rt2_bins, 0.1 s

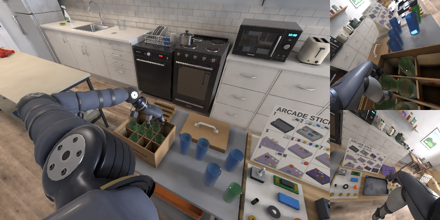R 451 -217 1270, 0 0 -100, 100 0 0, 96, tips 15 -12 123, 21 106 124, 4 106 125, -13 107 122, -28 104 102. L 353 504 911, 0 0 -100, -86 51 0, 29, tips 16 -17 124, 15 -77 126, 7 -45 63, -10 -42 56, -22 -42 51. Base. Head 54 42. Camera 99 68 1475, 43 60 -67, 81 -58 0

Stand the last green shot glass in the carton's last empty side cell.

0 128 128 128 128 128 128 0 128 128 128 128 128 128 128 128 128 128 128 128 128 128 128 128 128 133 128 128 128 179 128 128 128 128 128 128 128 129 129 128 128 129 128 128 130 128 128 128 128 128
